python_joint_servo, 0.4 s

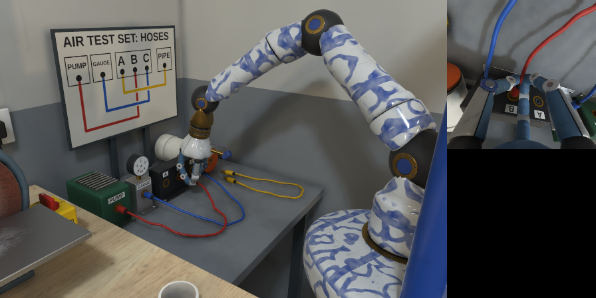R joints 2 48 34 90 -37 41 -56, 590 211 50, 19 10 -98, -24 97 5, 1, tips 0 -10 146, 8 4 146, 0 6 146. Torso joints 522. Base. Camera -264 607 506, 80 -48 -36, -51 -86 1
arm.servo_j([0.032, 0.829, 0.596, 1.569, -0.641, 0.707, -0.986])
arm.gripper.move(0.001)
arm.move_thumb(0.000, -0.010, 0.146)
arm.move_index(0.008, 0.004, 0.146)
arm.move_middle(0.000, 0.006, 0.146)
torso.move(0.522)
base.move(0.000, 0.000, 0.000)

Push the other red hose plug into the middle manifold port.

arm.servo_j([0.013, 0.870, 0.595, 1.489, -0.641, 0.737, -1.004])
arm.gripper.move(0.051)
arm.move_thumb(0.000, 0.025, 0.119)
arm.move_index(-0.031, -0.018, 0.104)
arm.move_middle(0.034, -0.020, 0.103)
